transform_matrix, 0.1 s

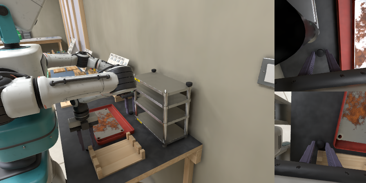R 240 33 28, -1 0 -100, 100 3 -1, 39. L 572 244 27, 0 0 -100, -100 -3 0, 39. Base. Camera 192 -678 582, 39 84 -38, 89 -44 -5
right matrix: -0.028 1.000 -0.006 0.240 1.000 0.028 -0.001 0.033 -0.001 -0.006 -1.000 0.028; gripper: 0.039
left matrix: 0.030 -1.000 -0.002 0.572 -1.000 -0.030 0.000 0.244 0.000 0.002 -1.000 0.027; gripper: 0.039
base: 0.000 0.000 0.000

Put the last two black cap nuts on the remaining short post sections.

right matrix: -0.029 1.000 -0.006 0.240 1.000 0.029 0.001 0.034 0.001 -0.006 -1.000 0.017
left matrix: 0.031 -1.000 -0.001 0.572 -1.000 -0.031 0.000 0.244 0.000 0.001 -1.000 0.016
